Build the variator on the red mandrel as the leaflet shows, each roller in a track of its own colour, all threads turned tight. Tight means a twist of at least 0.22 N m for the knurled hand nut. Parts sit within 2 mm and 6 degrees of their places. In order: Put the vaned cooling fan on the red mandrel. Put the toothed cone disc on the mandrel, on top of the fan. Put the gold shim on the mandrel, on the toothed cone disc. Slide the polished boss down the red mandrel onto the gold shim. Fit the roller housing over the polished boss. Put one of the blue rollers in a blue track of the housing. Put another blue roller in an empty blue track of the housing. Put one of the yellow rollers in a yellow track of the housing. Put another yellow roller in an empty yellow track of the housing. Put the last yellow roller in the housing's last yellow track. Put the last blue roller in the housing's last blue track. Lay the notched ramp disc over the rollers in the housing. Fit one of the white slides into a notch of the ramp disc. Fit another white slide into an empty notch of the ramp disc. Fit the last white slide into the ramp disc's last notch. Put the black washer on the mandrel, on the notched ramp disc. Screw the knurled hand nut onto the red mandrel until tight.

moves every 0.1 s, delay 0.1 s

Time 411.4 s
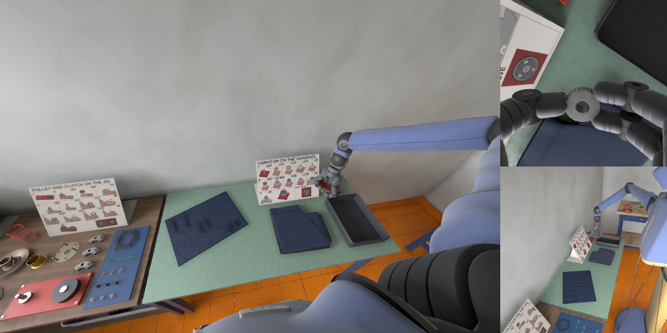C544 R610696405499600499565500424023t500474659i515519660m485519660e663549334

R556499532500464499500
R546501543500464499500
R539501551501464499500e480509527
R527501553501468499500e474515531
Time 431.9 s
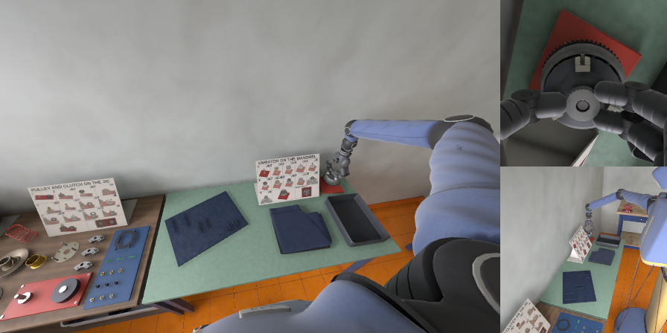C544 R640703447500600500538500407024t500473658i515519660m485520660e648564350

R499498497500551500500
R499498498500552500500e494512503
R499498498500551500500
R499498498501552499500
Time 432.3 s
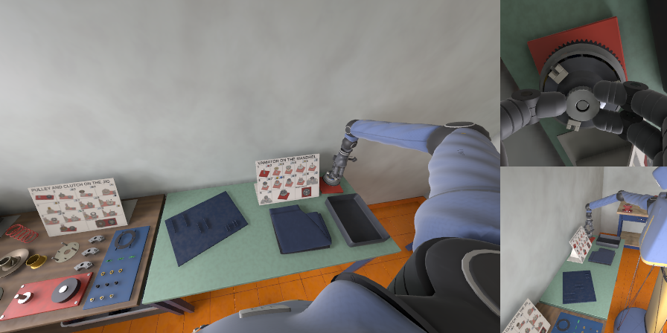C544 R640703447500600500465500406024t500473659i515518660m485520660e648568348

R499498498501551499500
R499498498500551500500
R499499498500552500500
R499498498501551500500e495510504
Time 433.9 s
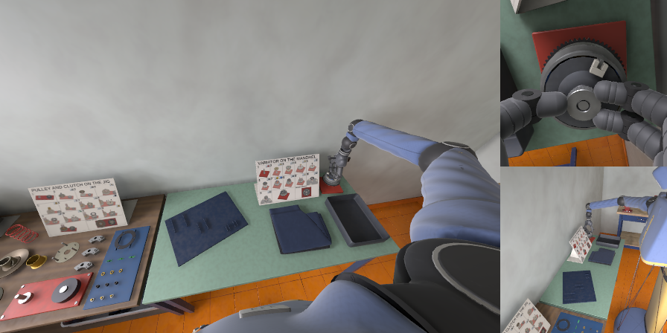C544 R640704448500600500521500598024t500474659i515519660m485521660e649582344

R500499498500552500500
R500498498501551500500
R500498498501544500500
R500498498500525500500
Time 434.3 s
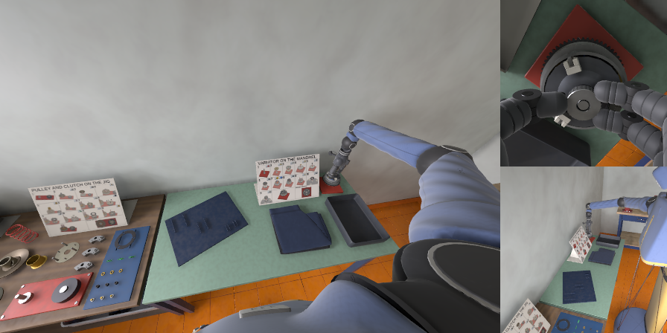C544 R640704448500600500581500558024t500474659i515519660m485520660e649585343

hold
hold
R500498498500498500500t500505497i500496498m500495498
R500498498500497500500t500502499i500498499m500498499
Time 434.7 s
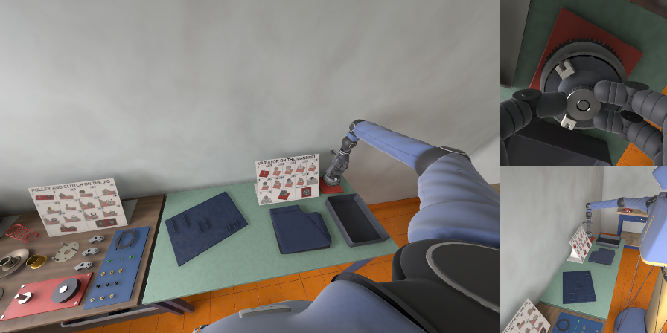C544 R640704448500600500589500546024t500474659i515519660m485520660e648587343

R500498498500492500500t500499500i500501500m500501500
R499498498500485500500t500498500i500502500m500502500
R499498498500471500500t500497500i500503500m500504500
R499498498500457500500t500496500i500504500m500505500e496494506
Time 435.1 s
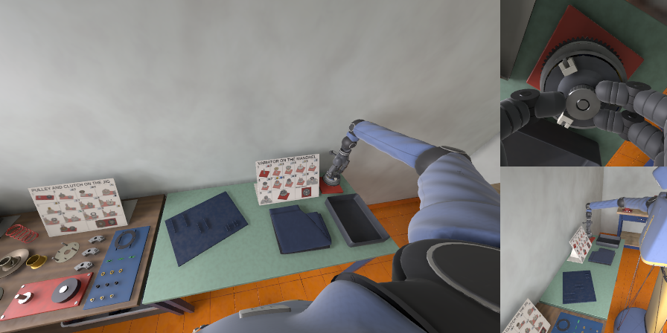C544 R640704448500600499580500560027t500472659i515521661m485521660e648586344

R498498499500450500500
R498497499500448501500t500499500m500502500
R498497499500449501500t500502500i500503500m500501500
R499497499500450500500m500501500
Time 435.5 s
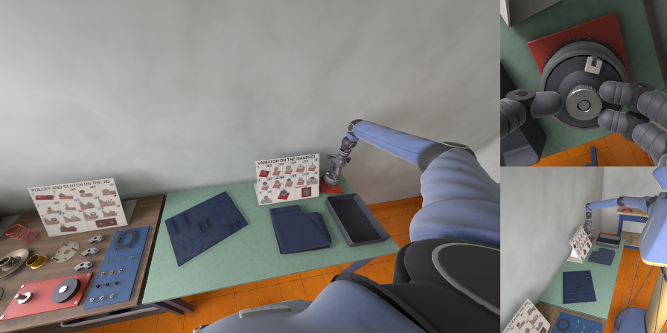C544 R640704447500600500521500598034t500469659i515524661m485526660e649583344

R498498498500449500500t500503500
R498498498500449500500e495493507
R499498498500449500500
R500497498500449500500
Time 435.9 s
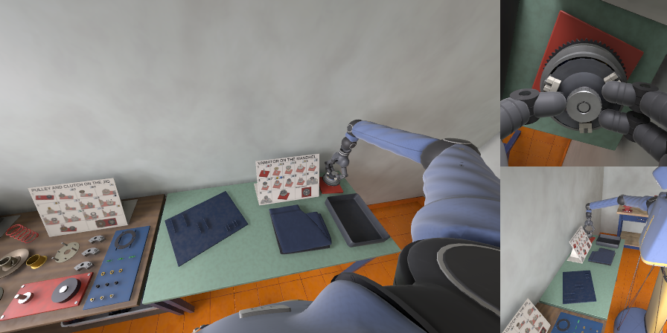C544 R639704447500600500449500586032t500472659i515527661m485526660e649580345

R500498497499449500500
R499497498499449500500
R499498499500450500500
R499498499500450500500
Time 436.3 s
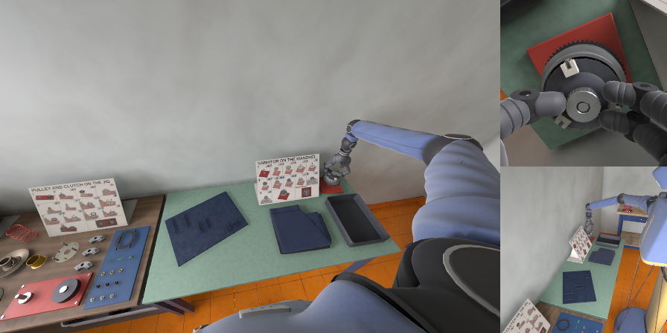C544 R640704447500600500404500529032t500472659i515527661m485527660e649577346

R500497498500449500500e494493509
R499497498499449500500t500500499
R500497498500449500500
R499498498500449500500
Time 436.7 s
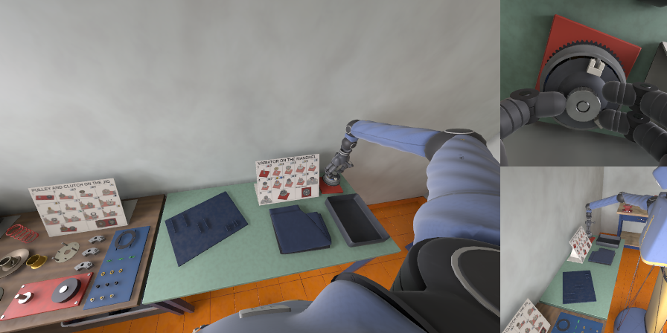C544 R640704447500600500409500458033t500471659i515527661m485527660e649573347

R500498498500448500500t500501499
R499498499499448500500
R500498498499449500500e491494509
R499497499500449500500
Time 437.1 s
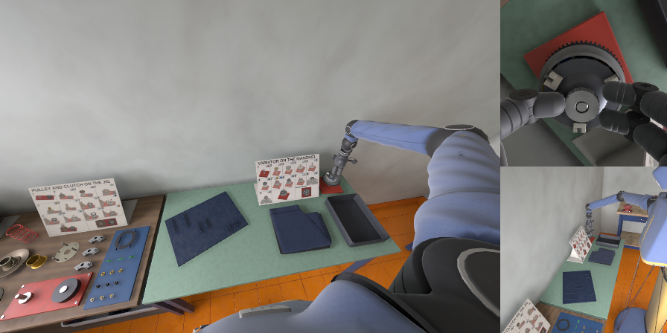C544 R640704447500600500462500407033t500471658i515527661m485527660e649570348

R500497499500449500500t500502500
R499498498500449500500
R500498499500448500500
R500498499500447500500e491493510
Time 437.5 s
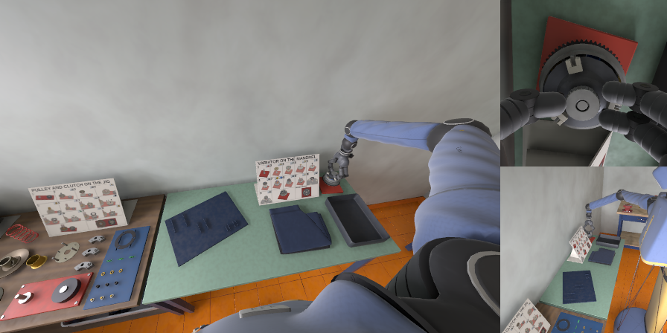C544 R640704447500600500535500406033t500472659i515527661m485527660e648566349

R499498499500447500500
R499497499500446500500
R499498498500447500500
R499498498499447500500
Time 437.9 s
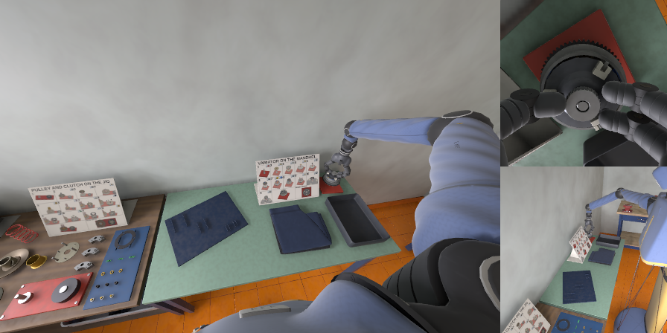C544 R640704447500600500591500459032t500472659i515527661m485527660e646561351

R500498499500459500500
R500497499500480500500
R500497498500494500500
hold
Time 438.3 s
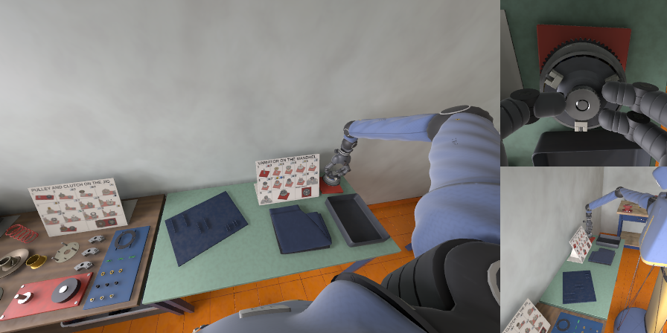C544 R640704447500600500600500505032t500472659i515527661m485527660e645558353

hold
R500498499500502500500t500501500i500494500m500495500
R500498499500503500500t500500499
R499498499500504500500t500500499m500495500
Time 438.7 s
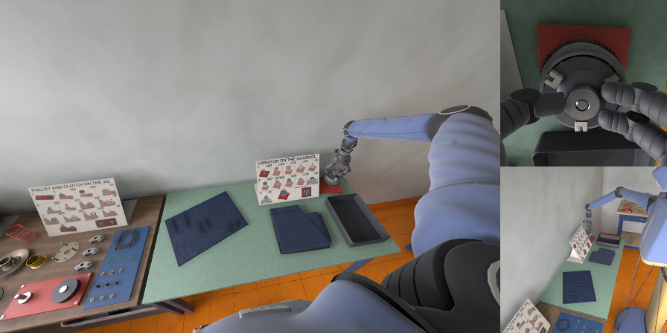C544 R640704448500600500600500504030t500472659i515525661m485525660e645558353

R499498498501507500500t500500499i500494500m500495500
R499498498501514500500i500494499m500495500
R500498498500523500500i500494499m500500499
R500498498500535500500t500502500i500499499m500499499e495510504
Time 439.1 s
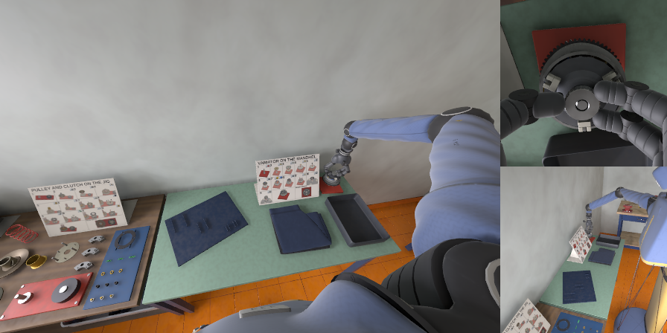C544 R640704447500600500599500488026t500471658i515518661m485520661e646559352

R499499498500547500500t500505499i500499499m500498498
R498498497501553500500t500507498i500498498m500495498
R499498496501555499500
R499498497500553500500t500507498i500495498m500493498
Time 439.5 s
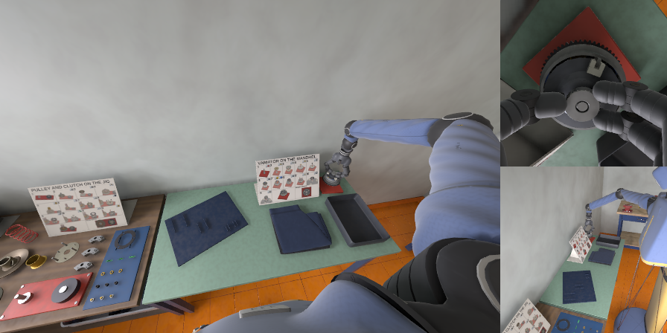C544 R640704447500600500570500429024t500473658i515518660m485520660e647562351

R498498497500552500500m500494498
R498498497500551500500
R498498497501552499500e496510503
R498498498501551499500
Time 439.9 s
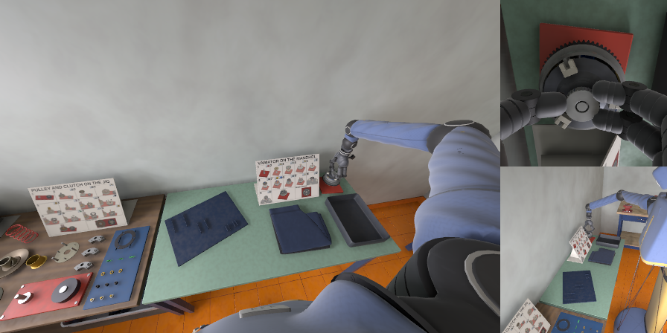C544 R640704447500600500501500400023t500473659i515517660m485520660e648567349

R498498498501551500500
R498498498500552500500
R498498498500552500500
R498498499500552500500
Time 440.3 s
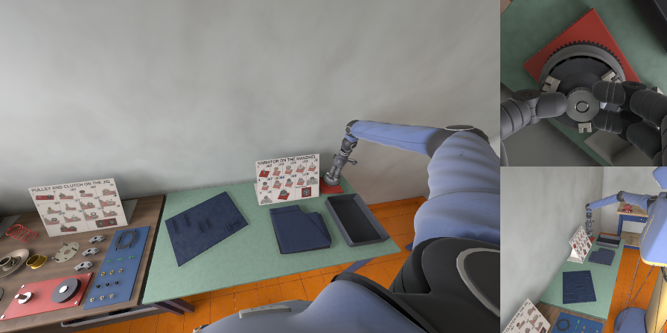C544 R640704447500600500433500426023t500473659i515517660m485520660e649570348

R499499499501552500500
R499498499501552499500
R499498499500551499500e492510505
R499499499500551500500
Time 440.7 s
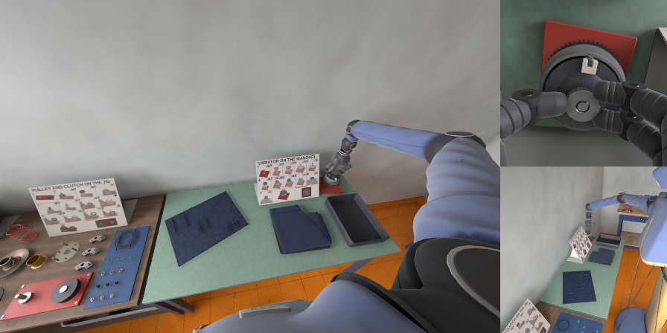C544 R640704447500600500400501491023t500473659i515517660m485520660e649574346

R499498499501552500500
R500498499501552500500
R500498499500552500500
R500499499500552500500
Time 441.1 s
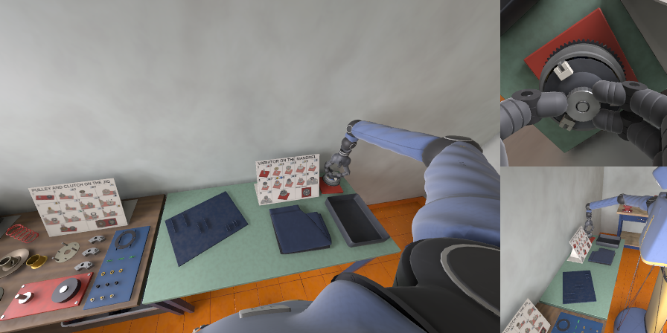C544 R640704447500600500421500561023t500473659i515517660m485520660e649578345

R500499499500552500500e493509503
R500498499501552500500
R500498498501551499500t500506497i500497499
R501499498500552499500
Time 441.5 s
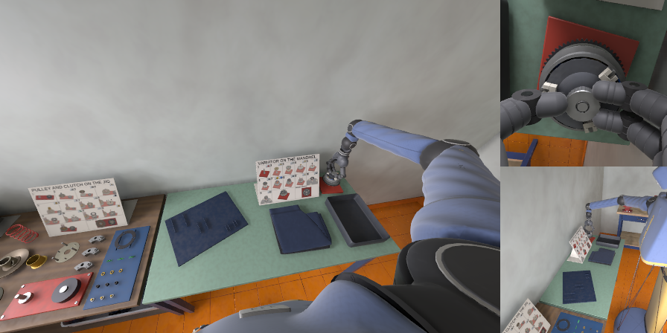C544 R640704448500600500484500599023t500473659i515517660m485520660e649580345

R501499498500551500500
R501499498500551500500
R501498497501551500500e495509503
R501499497501552500500
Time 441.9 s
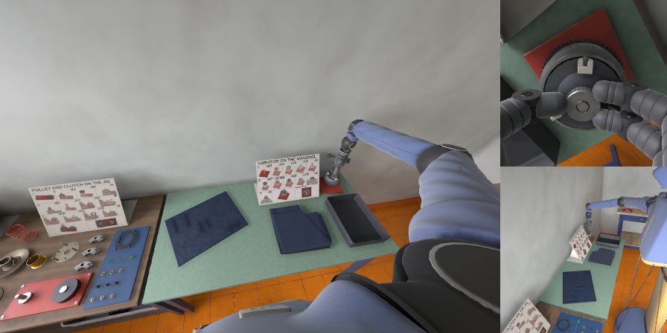C544 R640704448500600500555500583023t500474659i515518660m485520660e649585344

R501498497500545500500
R500498497500525500500
hold
R500498496
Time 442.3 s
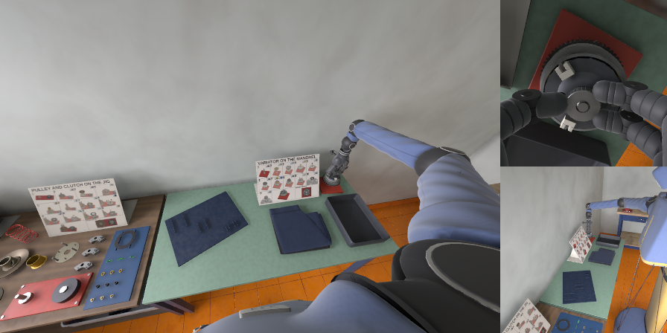C544 R640704448500600500589500546023t500474658i515518660m485520660e648587343

hold
Rt500504498i500498499m500496499
R500498497500498500500t500501500i500499500m500499500
R500498497500495500500t500499500i500501500m500501500
R500498497500491500500t500497500i500503500m500503500
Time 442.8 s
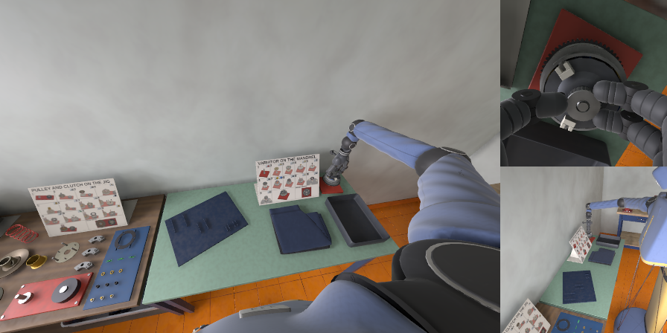C544 R640704448500600500588500547024t500473659i515518661m485521661e648587343

R500498497500481500500t500496500i500504500m500504500
R499498497500466500500t500496500i500504500m500504500
R499498498500454500500i500503500e495495508
R498498499500449500500t500501500
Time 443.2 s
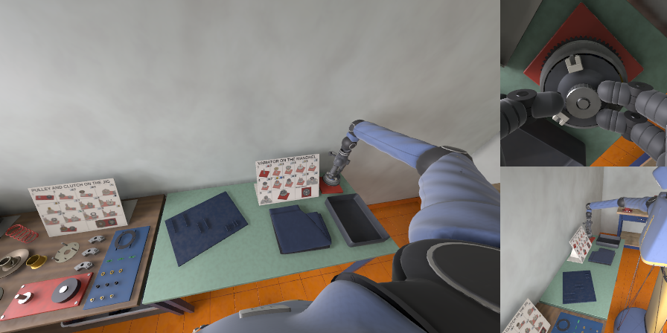C544 R640704447500600500566500575032t500469659i515523661m485525661e649586343

R498497499500449501500
R498498498499448500500i500503500m500502500
R498498499500449500500t500502500
R498498499500449500500e494494509
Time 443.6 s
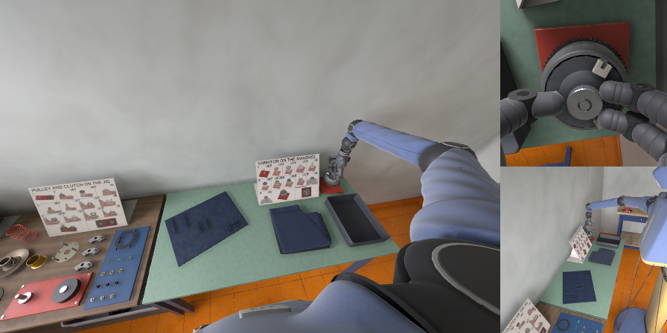C544 R640704448500600500498500600033t500470659i515525661m485526661e649583344

R500498497499449500500
R499497498499448500500i500501500
R499498498500449500500i500500499m500500499
R499498498500449501500
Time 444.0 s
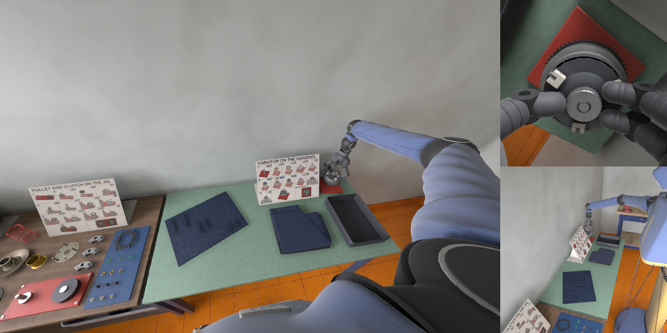C544 R640704447500600500430501572033t500471659i515527661m485527661e649579346

R500497498500449501500
R500497498500448500500e495493507
R499498498500449500500t500501500
R499497498500449500500
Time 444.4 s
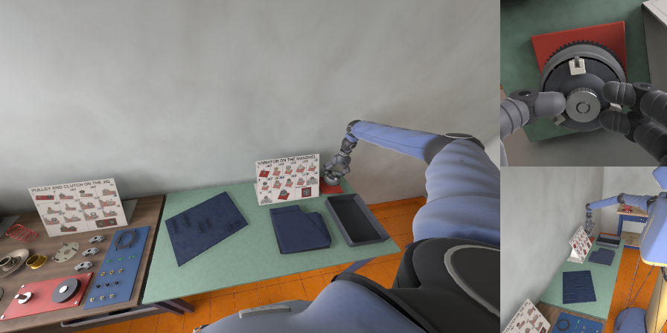C544 R640704447500600500400500505033t500471659i515526660m485527660e649576346

R499497499500450500500
R500498498500449500500
R500498498499449500500e491494509
R499498498499448500500
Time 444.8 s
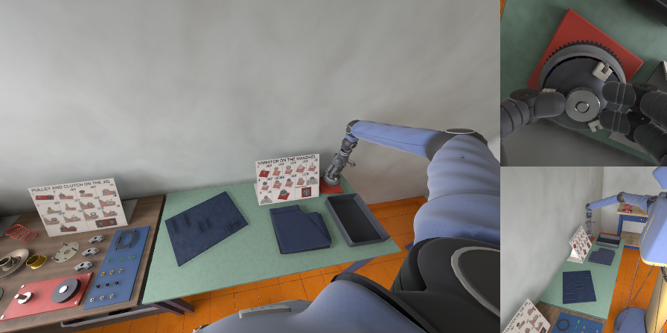C544 R640704447500600500422500437033t500471659i515526660m485527660e649572347

R498497500500449500500t500501499
R499498499500448500500
R500498498500449500500
R500498498500449500500e492493508
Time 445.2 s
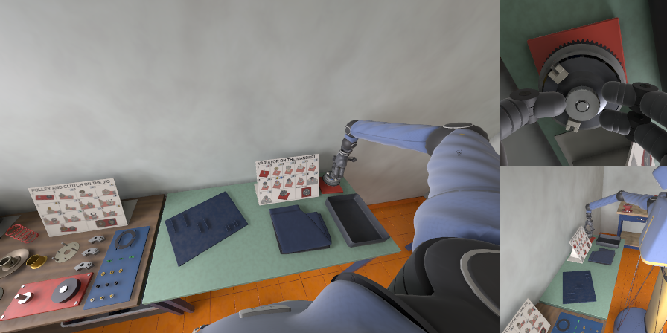C544 R640704447500600499486499401033t500472659i515526660m485527660e648569349

R500497498500448500500
R499497499500448500500t500502499
R500498499500448500500
R499498499500446500500
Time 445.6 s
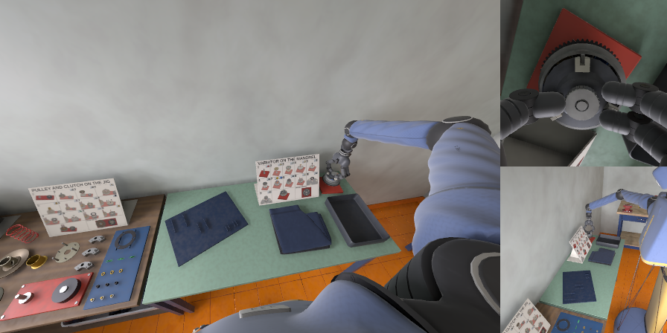C544 R640704447500600500557500418033t500471658i515526660m485527660e647565350

R499498499500446500500t500502500
R499498499500447500500
R500497499500448500500e490493511
R500498498500463500500
